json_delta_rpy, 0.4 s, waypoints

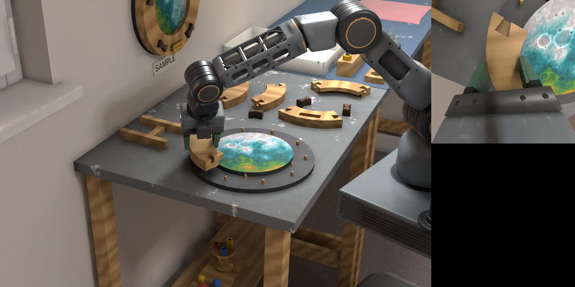R 447 385 64, 29 -23 -93, -62 -78 0, 57. Base. Camera -475 1318 749, 60 -64 -47, -73 -68 -1

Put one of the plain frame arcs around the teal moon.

{"arm": {"position": {"x": 0.8, "y": 0.0, "z": -6.2}, "rotation": {"roll": -0.4, "pitch": 0.1, "yaw": 0.1}, "grip": 0.48}, "base": {"forward": -0.1, "left": 0.0, "turn_left": 0.0}}
